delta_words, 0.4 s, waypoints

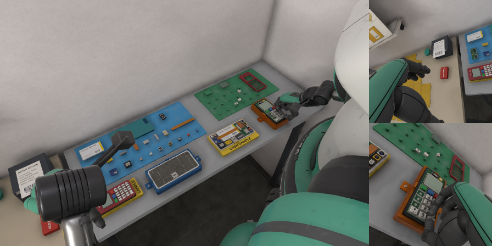R 360 781 706, 0 100 0, -51 0 86, 1, tips 17 35 106, 19 56 108, 6 45 63, -10 43 56, -22 42 51. L -218 472 211, 0 100 0, 83 0 -56, 96, tips 15 12 123, 21 -106 124, 4 -106 125, -12 -107 122, -28 -104 102. Base. Camera 812, -3 75 66, 100 3 0

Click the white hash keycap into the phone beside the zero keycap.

R right 0 tipaway 0 open 3t500499500i500503500m500500501r500499500l500500500 L right 0 B500500500
